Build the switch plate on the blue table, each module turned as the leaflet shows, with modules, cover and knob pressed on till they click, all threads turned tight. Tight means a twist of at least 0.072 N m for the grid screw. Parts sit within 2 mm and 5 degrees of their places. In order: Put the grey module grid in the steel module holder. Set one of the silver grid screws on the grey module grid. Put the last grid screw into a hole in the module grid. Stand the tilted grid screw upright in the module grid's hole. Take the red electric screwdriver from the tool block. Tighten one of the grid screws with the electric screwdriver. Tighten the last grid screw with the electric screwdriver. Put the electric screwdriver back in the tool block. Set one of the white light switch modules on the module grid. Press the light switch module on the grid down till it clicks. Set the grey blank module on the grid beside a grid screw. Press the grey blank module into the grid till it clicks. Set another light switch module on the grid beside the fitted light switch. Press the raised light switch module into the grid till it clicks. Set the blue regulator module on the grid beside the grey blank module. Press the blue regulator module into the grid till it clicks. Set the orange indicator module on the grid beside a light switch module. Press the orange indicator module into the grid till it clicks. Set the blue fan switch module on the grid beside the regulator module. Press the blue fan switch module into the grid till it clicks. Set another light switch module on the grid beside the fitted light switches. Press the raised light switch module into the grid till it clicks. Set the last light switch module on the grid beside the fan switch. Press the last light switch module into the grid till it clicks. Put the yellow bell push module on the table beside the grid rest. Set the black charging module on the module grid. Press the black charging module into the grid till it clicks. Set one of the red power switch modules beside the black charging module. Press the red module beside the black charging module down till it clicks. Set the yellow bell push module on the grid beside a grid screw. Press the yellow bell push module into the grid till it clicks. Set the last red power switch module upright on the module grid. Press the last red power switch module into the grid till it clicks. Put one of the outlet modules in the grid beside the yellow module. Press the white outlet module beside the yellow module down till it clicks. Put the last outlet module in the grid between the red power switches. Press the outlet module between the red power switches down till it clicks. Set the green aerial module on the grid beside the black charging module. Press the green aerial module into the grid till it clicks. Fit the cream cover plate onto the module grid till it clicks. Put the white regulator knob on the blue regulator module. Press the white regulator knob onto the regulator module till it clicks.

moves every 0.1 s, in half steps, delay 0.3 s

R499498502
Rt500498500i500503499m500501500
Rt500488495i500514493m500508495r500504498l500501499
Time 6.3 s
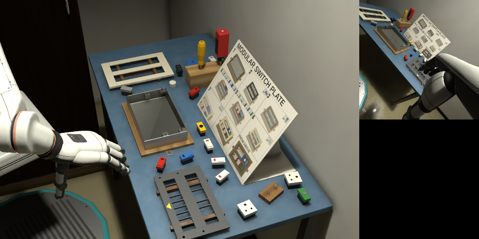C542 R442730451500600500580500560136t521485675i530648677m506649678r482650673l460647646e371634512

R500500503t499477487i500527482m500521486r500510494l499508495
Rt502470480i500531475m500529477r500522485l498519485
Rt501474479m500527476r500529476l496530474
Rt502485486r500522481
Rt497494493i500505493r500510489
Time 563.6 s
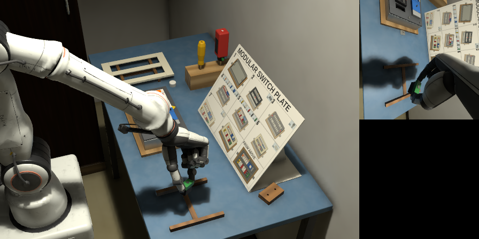C542 R502761475514588455553532579022t521538676i522598678m509564589r486561580l469560572e400631452

R465492571509522494500
R469492576510522493500
R471494578510522493500
R472492583511522491500
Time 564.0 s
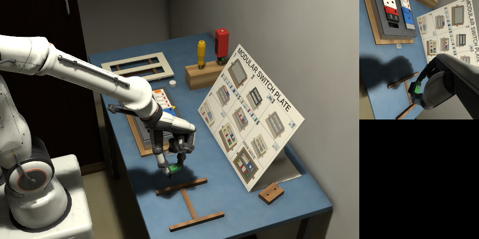C542 R493759491511590457567525570022t521538676i522598678m509564589r486561580l469560572e396631449

R471492590511522491500
R469492596511524488500
R465492606512528487500
R463492612511528485500
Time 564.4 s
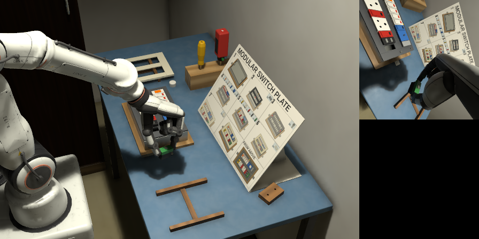C542 R487757509511592462579515559022t521538676i522598678m509564589r486561580l469560572e400631450

R464498610509526487500
R468510595508524489500
R479524559506516492500
R492528524502506497500
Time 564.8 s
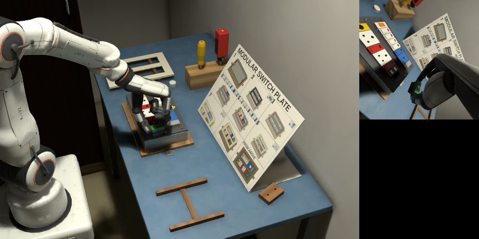C542 R480756533514593466591502542022t521538676i522598678m509564589r486561580l469560572e408631463

R499516504
R500504497502500501500
hold
hold
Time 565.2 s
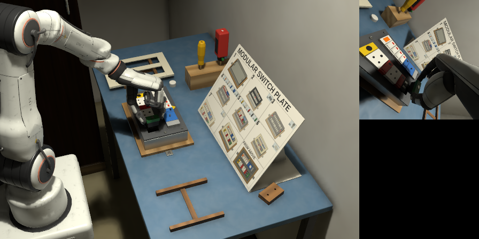C542 R477761542515593466594497535022t521538676i522598678m509564589r486561580l469560572e411633473

hold
hold
R502498497
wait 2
R500502497502504501500
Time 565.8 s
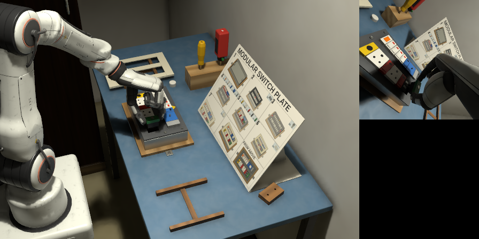C542 R477761542515593467594497535022t521538676i522598678m509564589r486561580l469560572e410633473

R501506496503506500500
R501508496t502516496
R500508497
R500508497
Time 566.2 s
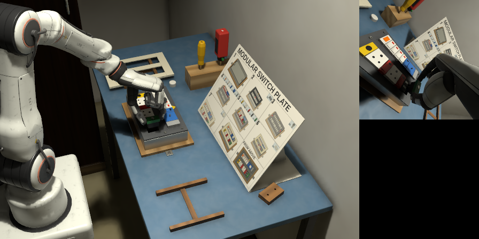C542 R477761542514593467594497533022t521538676i522598678m509564589r486561580l469560572e411633474

R500508497
R501506498
R500506500
hold
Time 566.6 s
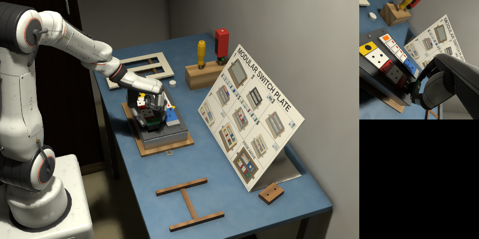C542 R477763541514593467595497532022t522538676i522598678m509564589r486561580l469560572e411634475

hold
R500498497
hold
hold
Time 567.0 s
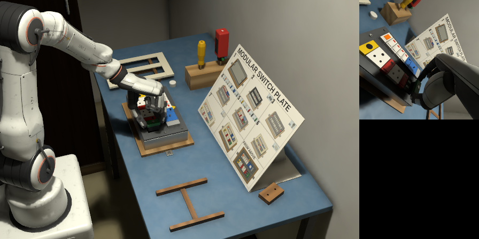C542 R477765542514593467595497532022t522538676i522598678m509564589r486561580l469560572e412634476

R500498497
R498498496
R497500498
R498502499
R501506498
R501508498
R500510497
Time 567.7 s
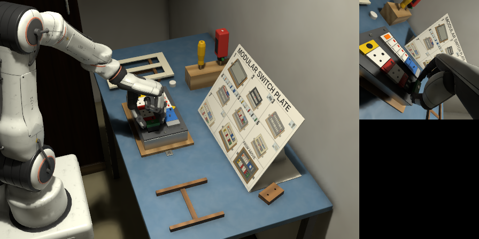C542 R477765541514593467595497532022t522538676i522598678m509564589r486561580l469560572e411634476

R498512499
R498512499
R501510498
hold
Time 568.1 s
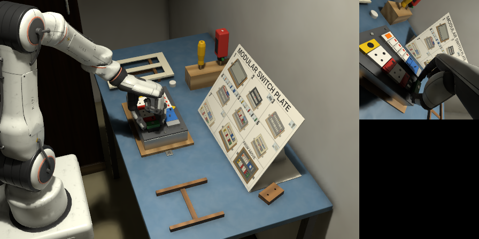C542 R477767541514593467595497532022t522538676i522598678m509564589r486561580l469560572e412634477

R500504497
hold
hold
Rt502512497i501488497
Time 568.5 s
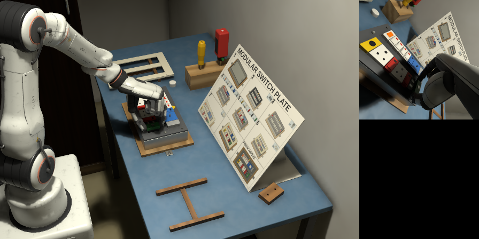C542 R477769542514593467595497532022t521538676i522598678m509564589r486561580l469560572e413635478

R500498497t500504499i500496499
Rt500499500i500501500
R501494498t500499500
R500480497t500498500i501502500
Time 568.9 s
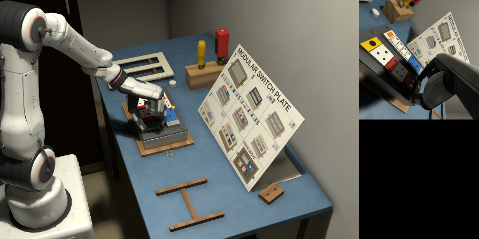C542 R477769542514593467595497532023t522537676i521599678m509564589r486561580l469560572e412635478

R498466496t500498500i500502500
R487470493505502506500t500493500i500506500m500499503r500499502l500499502
R477484488508502513500t500490500i500508500m500499508r500500505
R467492481513504517500i500505500m500497510r500497508l501497507
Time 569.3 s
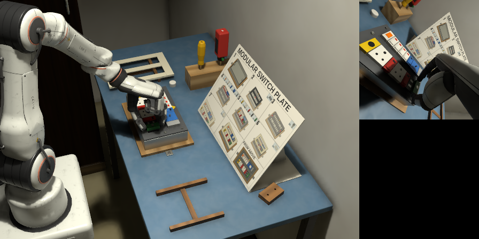C542 R477765541514593468595496532026t522535676i522601678m509564589r486561580l469560572e411634475

R462496477516504519500m500499510r500499504l501498504
R472506484511504515500t500498500m500500508r500496506l501498507
R486518492504502508500r500497505l501499506
R495524496m500501503r500499506l501499506
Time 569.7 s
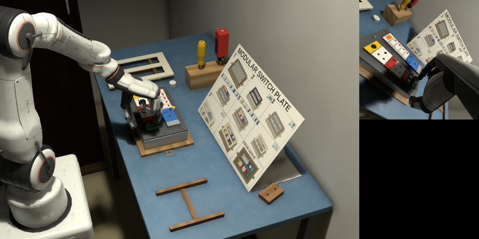C542 R469763539503597476595504530037t521526676i522608678m509561599r486559587l469557578e408632465

R498526496r500500503
R497526493m500500501r500501502
hold
hold
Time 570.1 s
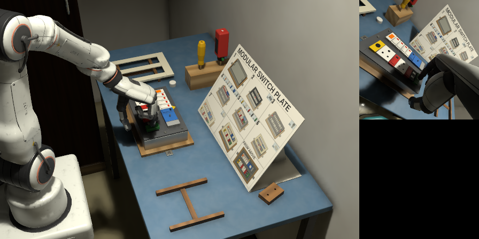C542 R468766538501598478595506529039t522525676i521609678m509562605r486557593l470555584e408632466

R499514494
R499512494
R499498494i502499501
R499484494
R500468497
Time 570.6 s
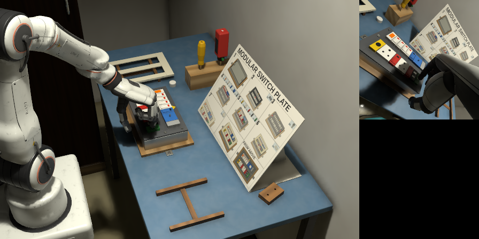C542 R468766538502598479595505529039t522525676i520608678m509562605r486557593l470555585e408632466

R498456503i499500500
R494444515
R492438529
R490446530
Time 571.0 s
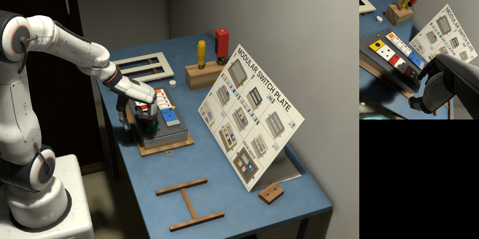C542 R467762538500598478595507529039t522525676i522608678m509562605r486557593l470555585e407631462

R492462524
R495480514
hold
hold
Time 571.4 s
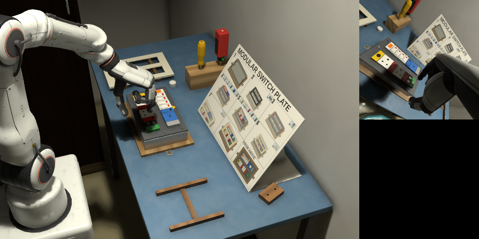C542 R465750544500598478595507529039t521525676i521608678m509562605r486557593l470555585e405631460

hold
Ri500501499
Rt500491501i500513498m500501506r500500502
Rt499465500i501537493m498517531r499504521l500499506
Rt500441488i505558482m496563553r495535556l498509541
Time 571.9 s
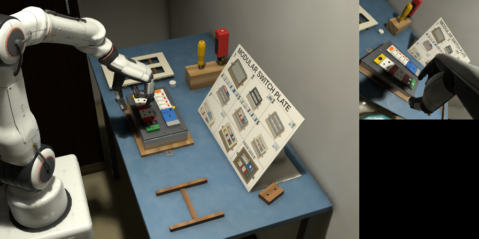C542 R465749545500597478595507529039t521525676i521608678m509562605r486557593l470555585e406631460

Rt498438475i508560473m497601541r492590559l492557564
Rt499457474m499597513r496618528l485615532
Ri504519486r500586498l486609494
Rt503489491m501525492r504538488l496562472
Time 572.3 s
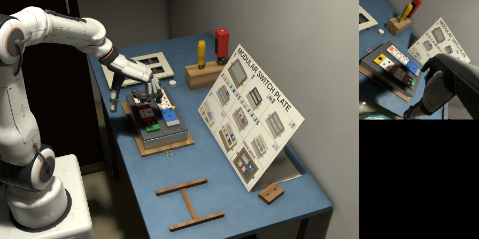C542 R465749545499597478595507529136t521469667i526665662m505619660r481591650l468565628e406631460

Rt502497495m500513494r502516491l501515486
Rr501510494l501508490
R501496498t500502500i500497503m500499503r500502501l501502498
R501480498t500505504i500495506r500496505
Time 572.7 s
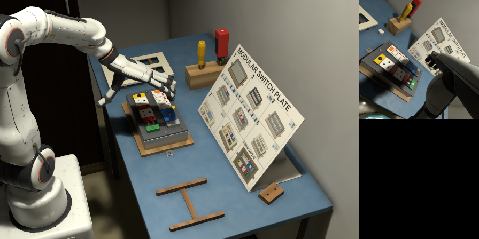C542 R465749545500597478595507529136t521448650i530684648m506681651r482679647l456673624e406631460

R499466504502498501500t501505503m500495505
R496466529503486500500t501502502i500499501m500500499r500498502
R493482557503472500500t500505504i500497501m500498501
R491506587504458501500t500501501i500499501m500499501
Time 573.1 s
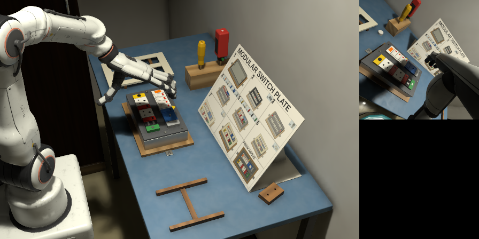C542 R465745546499598478595507530136t521452652i530680653m506680654r482681649l457675621e405631458

R490528606508448503500
R488536615510444503500
R489536618512444504500t500499499
R488536615511446505500
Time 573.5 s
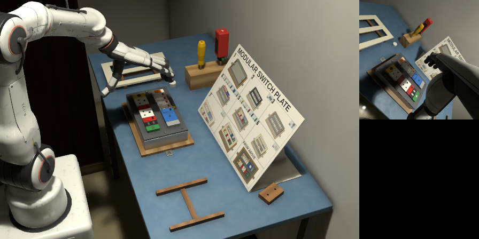C542 R464746564505598481582507556136t521454654i529679654m506679655r482680649l457675622e407632466

R492534610511448505500
R494530597512454504500
R497524579512462504500
R497520569511466505500
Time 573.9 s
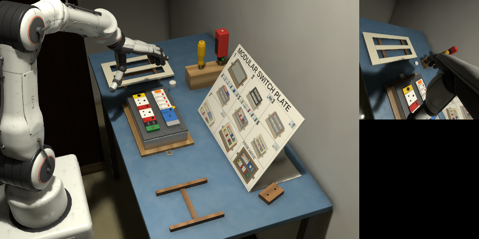C542 R461754590507599487552507585136t521454653i529679654m506679655r482680649l457675622e413636482

R496520566508468506500
R495520568508470506500
R493522567508468506500
R493524574506464505500
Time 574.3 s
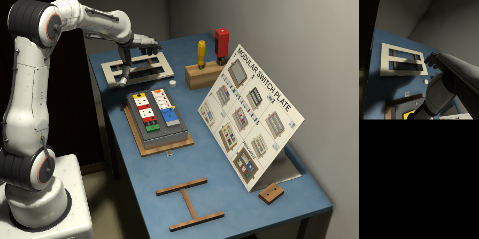C542 R460760607507600493526505596136t521454653i529679654m506679655r482680649l457675622e419642494

R494528587505460506500
R492530593506458509500
R493536589506460509500
R494540580506464509500
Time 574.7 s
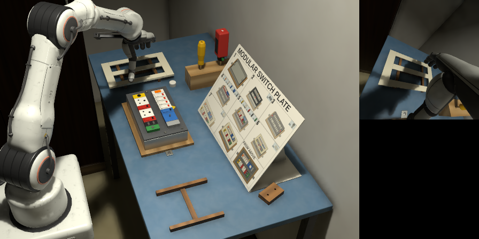C542 R459765624505600496498504600136t521454653i529679654m506679655r482680649l457675622e426653507

R495542558505474506500
R497542528506488505500
R497528508
R500512500504500501500
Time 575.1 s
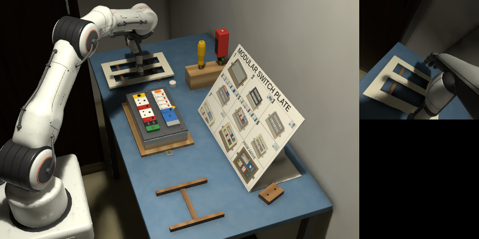C542 R457774641501600497471503596136t521454653i529679654m506679655r482680649l457675622e433673523

hold
hold
hold
hold
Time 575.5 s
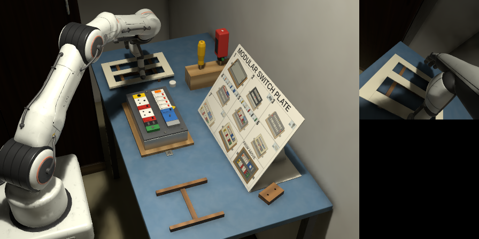C542 R457778642500600499469501595136t521454653i529679654m506679655r482680649l457675622e434676524

hold
R497496498
hold
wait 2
R498510496
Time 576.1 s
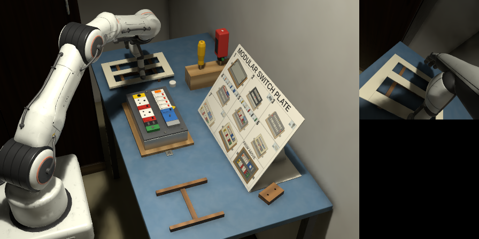C542 R457778643500600500470500595136t521454653i529679654m506679655r482680649l457675622e434675524

R498522496
R498528496
R498524499
R498518496
R498508496
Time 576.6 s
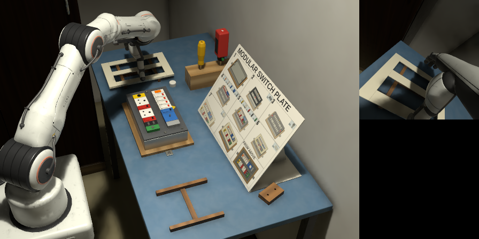C542 R457782642500600500470500595136t521454653i529679654m506679655r482680649l457675622e434677525

R500500497
hold
R498498499
hold
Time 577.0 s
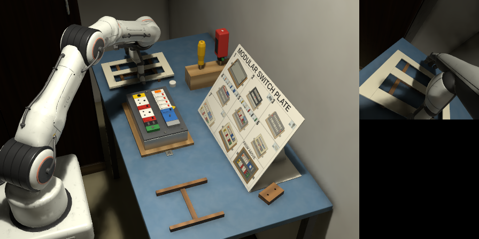C542 R457785642500600500470500595136t521454653i529679654m506679655r482680649l457675622e435678525

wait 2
R500498497t500504505i500494506m500495505r500495505l501496504
R500500497
Ri500494506m500495505r500495505
Rt500505505i500494505m500495505r500495505l501499502
Ri500494505m500495505r500495505
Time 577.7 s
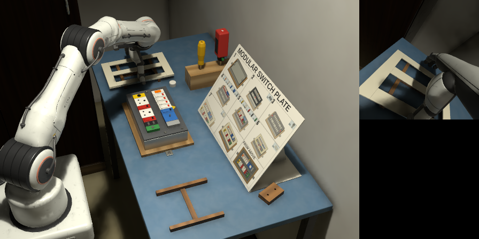C542 R457786642500600500470500595136t521457657i529674659m506675659r482677653l458672625e435678525

Rt500504503i501494505m500495504r500494505l501499502
Rt500502501i501494504m500495504r500494505l501496504
Rt500502500i500494504m500495504r500494504l501495505
Rt500502501i500494504m500495504r500494504l501494506
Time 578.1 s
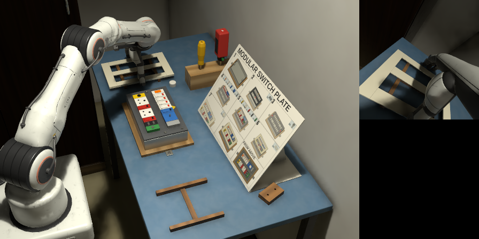C542 R457786642500600500470500595136t521462662i530667665m506670664r482671659l459671627e435678525

Rm500495504r500494504l500494506
Ri500501500m500495504l500494505
Rt500503501i500501499m500495504r500496503l500494505
Rt500505502m500494503r500495503l500495504
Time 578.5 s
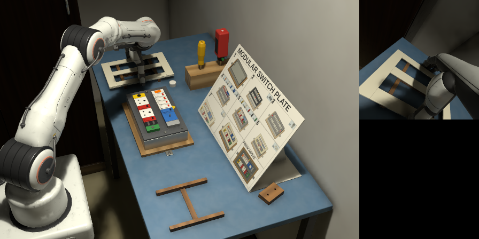C542 R457786642500600500470500595136t521465664i530662669m506663669r483663664l460663635e435678525

Rt500505503m500499500r500501500l500493505
Rt500505504r500502499l500489507
Rt500504503
Rt500505503m500501499
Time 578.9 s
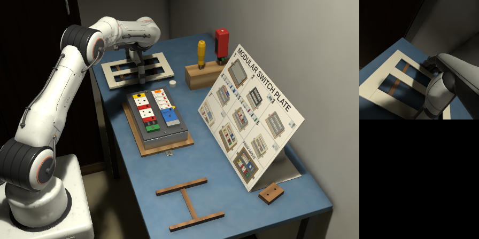C542 R457786642500600500470500595136t521469666i530663668m506659673r483659667l460654641e435678525

Rt500507502i500497502m500497501r500498501l500507496
Rt500522506i499488504m500492502r500496501
Rt501538508i499480506m500487503r500494502
Rt501542508i499479506m500486503r500494502
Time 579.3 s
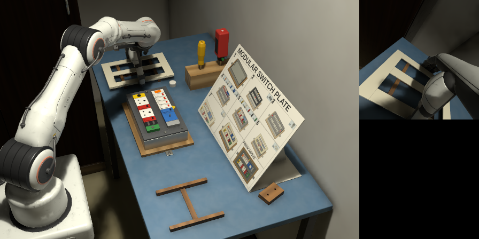C542 R457786642500600500470500595136t521473669i530662668m506660671r483661666l460647646e435678525

Rt501543507i500479506m500485503l500499500
Rt500543507
hold
Rr500494502
hold
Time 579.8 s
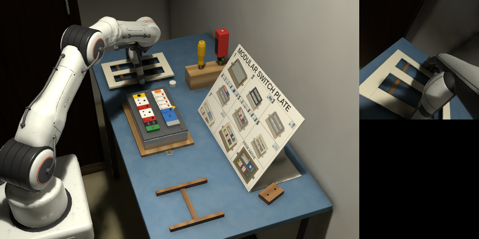C542 R457786642500600500469500595136t522476670i530659669m506659672r482659667l460652643e435678525

R498496499
R498492499
R498486499
R500478497t498541506m501483503
R499470494
R501466491
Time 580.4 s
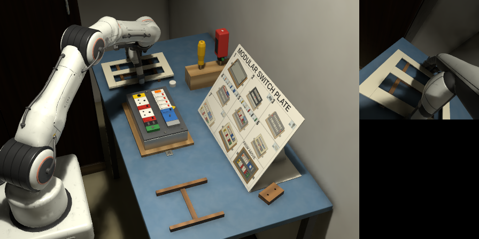C542 R457785642500600499470501595136t523477671i530660669m505660672r482660667l460651642e435678525

R503462482500506500500t497540505i500477507r501493502
R507456473500516500500
R512450452499530502500
R518446427499544502500t496539505
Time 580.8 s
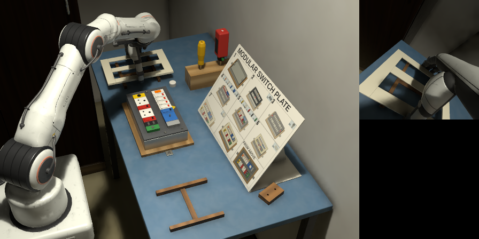C542 R457780641500600500470500595136t523477671i530660669m506660672r482660667l460651642e434673523

R523444410498550499500
R522448412498548499500
R520456418498546499500
R520464425496542499500
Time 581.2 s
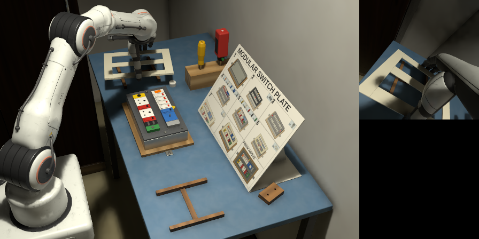C542 R461769629499600500497500600136t523478671i530661669m506661672r483661666l460651642e429655509

R518470431496538499500t495538505i500476507r501492503
R518476434496536499500
R517480439497534498500
R519482437495534496500r500490503
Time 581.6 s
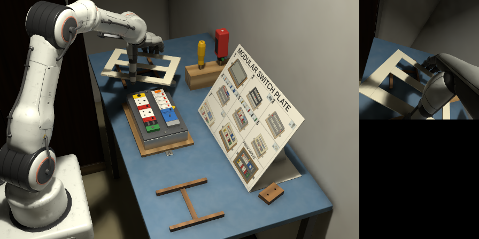C542 R465760612498600501532499595136t522478671i530661669m506661672r483661666l460651642e423643495

R518484434494536498500
R520486428496540499500
R522488425497542498500
R525492414497548498500
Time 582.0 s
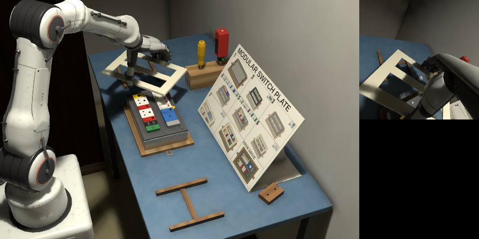C542 R469757598499600501556500583136t521478671i530661669m506661672r483661666l460651642e418638486

R528498400496558499500
R529514402496556499500
R523532420497546498500
R516544447497530498500
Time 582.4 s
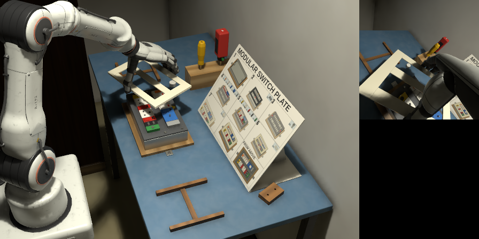C542 R474755581498600501581501558136t521478671i530661669m506661672r483661666l460652642e414634476

R508542476496514499500
R503530492t497537505
hold
hold
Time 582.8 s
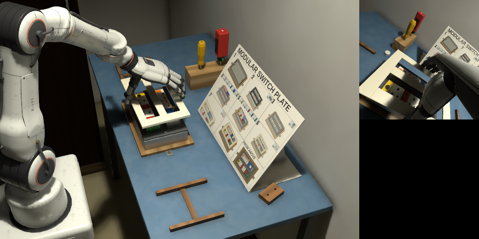C542 R478762566499600501595501532136t521478671i530661669m506661672r483661666l460651642e414634477

hold
hold
R500498497
hold
